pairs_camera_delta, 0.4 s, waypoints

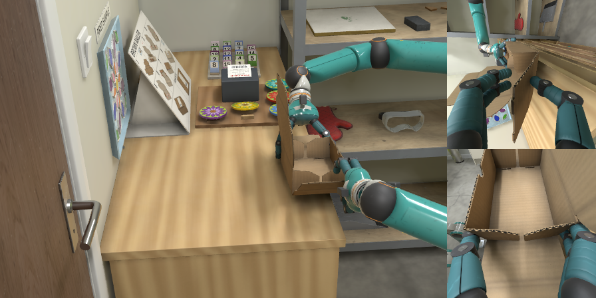R 220 4 1572, 4 89 -46, -100 4 0, 126, tips 0 -75 145, 12 75 145, -12 73 147. L 265 72 1306, -9 -11 99, 5 99 11, 30, tips 0 23 143, 12 -23 145, -12 -25 145. Base. Camera 801, -4 -88 -48

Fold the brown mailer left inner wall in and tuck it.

R: position x=+0 y=+1 z=+1 rotation rx=+0.6 ry=-0.3 rz=+0.0 grip=-10 thumb thumb_x=+0 thumb_y=+27 thumb_z=+7 index index_x=+0 index_y=-22 index_z=+7 middle middle_x=+0 middle_y=-23 middle_z=+6 | L: position x=+0 y=+5 z=+3 rotation rx=-0.3 ry=+0.8 rz=+1.1 grip=+6 thumb thumb_x=+0 thumb_y=+4 thumb_z=+3 index index_x=+0 index_y=-2 index_z=+2 middle middle_x=+0 middle_y=-1 middle_z=+2 | base forward=+0 left=+0 turn_left=+0.0
